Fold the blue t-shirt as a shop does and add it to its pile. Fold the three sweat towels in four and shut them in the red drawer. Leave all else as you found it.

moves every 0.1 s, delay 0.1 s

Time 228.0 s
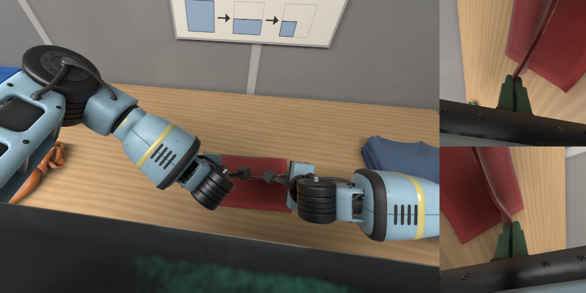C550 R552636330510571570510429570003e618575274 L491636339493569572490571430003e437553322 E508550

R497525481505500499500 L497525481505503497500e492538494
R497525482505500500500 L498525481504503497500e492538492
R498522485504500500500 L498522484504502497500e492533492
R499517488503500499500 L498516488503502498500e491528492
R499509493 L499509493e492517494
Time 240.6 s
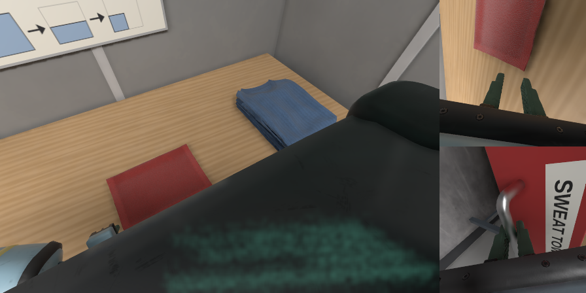C552 R606692314484561578468422554014e616588300 L434642289467575558537567435030e383568249 E470552

R522502464498502499500
R522502464
R522502464
R521502464
R521502464
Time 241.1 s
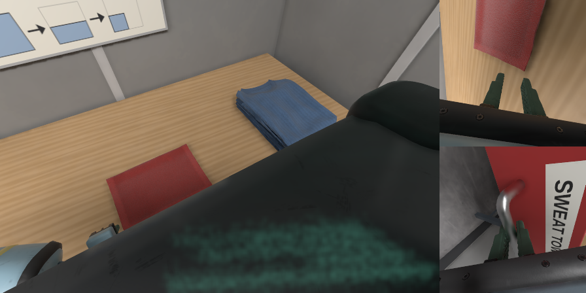C552 R614692300485560578468422554014e617592293 L434641289467575558537567435030e383568249 E470552

R521502465
R518502470
R514502477
R510502484
hold
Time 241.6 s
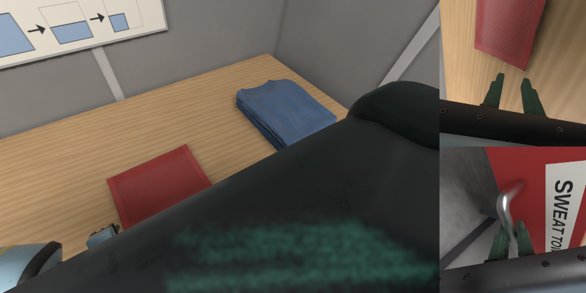C552 R620692289485560578468422554014e617595287 L434641289467574558537567435030e383568249 E470552

hold
hold
R508502487
R510502485
R509502485
R507502489
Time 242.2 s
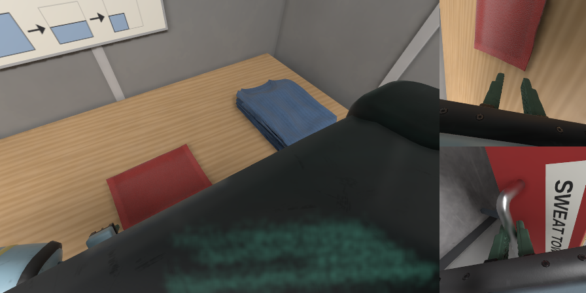C552 R621692287485560578468422554014e617596286 L434641289467574558537567435030e384568249 E470552

hold
hold
R510502484
R514502477
R513502479
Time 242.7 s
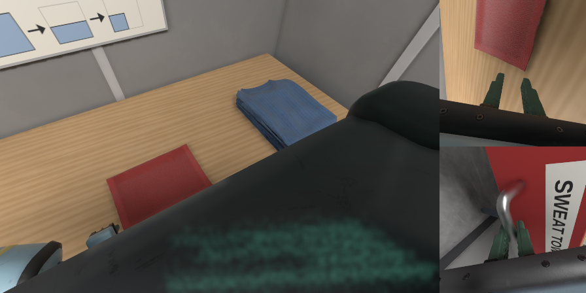C552 R623692284485560578468422554014e618596284 L434641289467575558537567435030e384568249 E470552

hold
hold
R506502492
R506502491
R510502484e499505493
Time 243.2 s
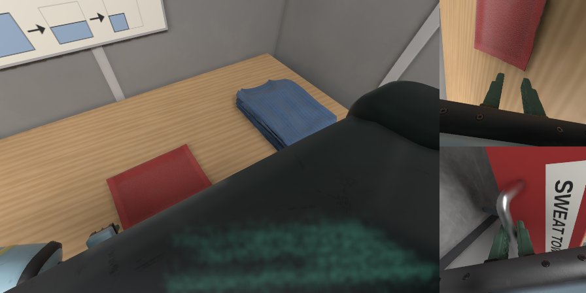C552 R623692283485560578468422554014e618597283 L434641289467574558537567436030e384568249 E470552

R514502478e498507489
R513502480
hold
hold
hold
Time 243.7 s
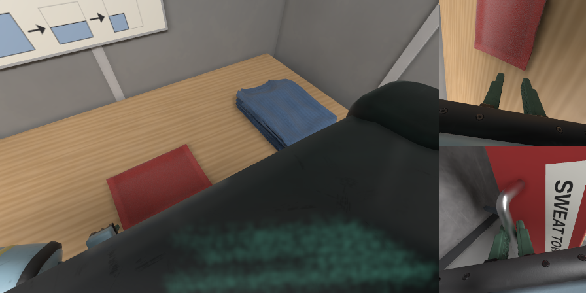C552 R626692279485560578468422554014e617598281 L434641289467574558537567436030e383568249 E470552

R511502484
R514502478
R513502479
hold
R506502492
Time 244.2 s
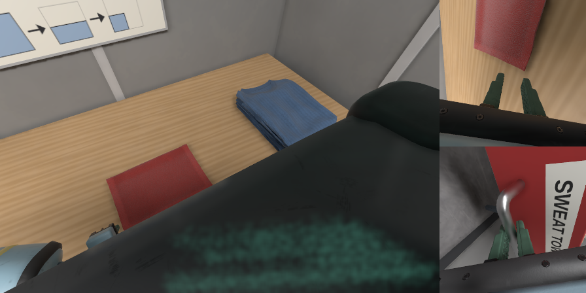C552 R628692275485560578468422554014e617600277 L434641289467574558537567436030e383568249 E470552

hold
R506502492
R510502485
R514502479
R513502480
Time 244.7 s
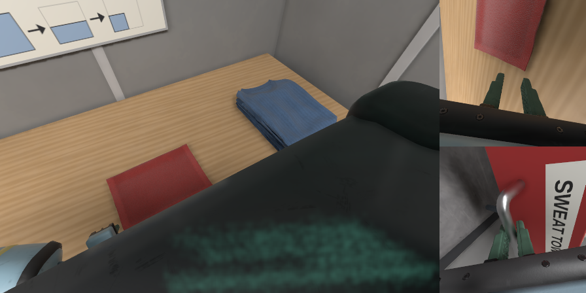C552 R630692272485560578468422554014e617600275 L434641289467574558537567436030e384568249 E470552

hold
hold
hold
R510502486
R514502479
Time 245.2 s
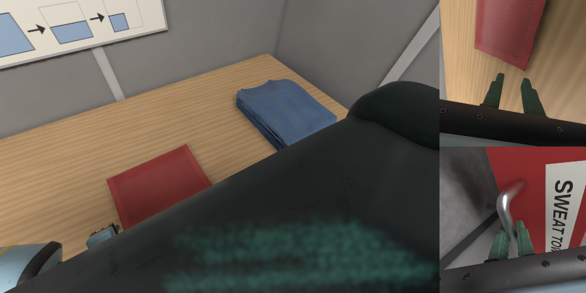C552 R631692270485560578468422554014e617601273 L434641289467574558537567436030e384568249 E470552

R513502480
hold
hold
hold
R504502495
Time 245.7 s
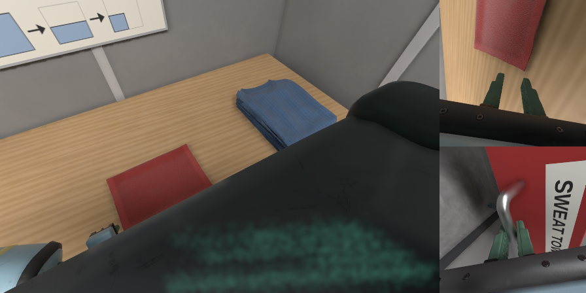C552 R632692267485560578468422554014e617602270 L434641289467574558537567436030e384568249 E470552

R503502496498501500504
R502502498498501500500
R501502499498501500510
R500501500
R499499500499501500510
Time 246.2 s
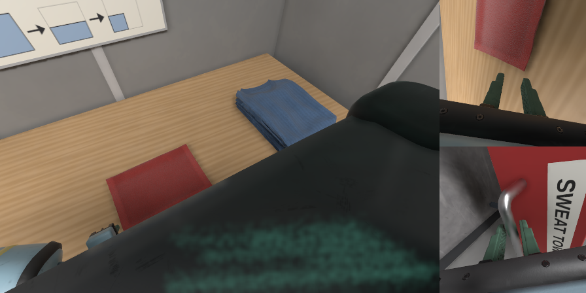C552 R632692267486562577468423555024e616601271 L434641289467574558537567436030e383568249 E470552

R500497496
R502493492500500500500
R503487488
R504482486499500500504e510489499
R504474489496500498500e517478509
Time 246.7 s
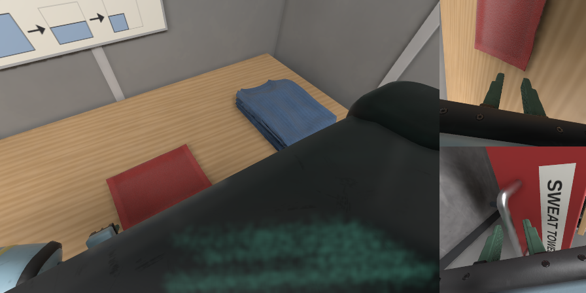C552 R633687262486563577468424556038e619598271 L434641289467574558537567436030e383568249 E470552

R503467494494500496506e520468520
R502462499492499495500e520461527
R502459502490499495505e516459532
R502459505490500495500e512456534
R501461507490500496504
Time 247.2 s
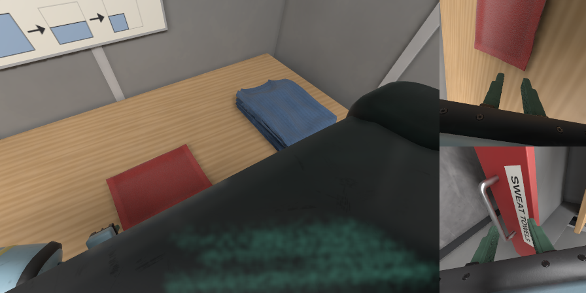C552 R635666262493575566462437568049e628578285 L434641289466574558537567436030e383568249 E470552

R498468510490504500500
R495476513491508504503
R492483518491511506500
R491487520491512508503
R490488521491513509500
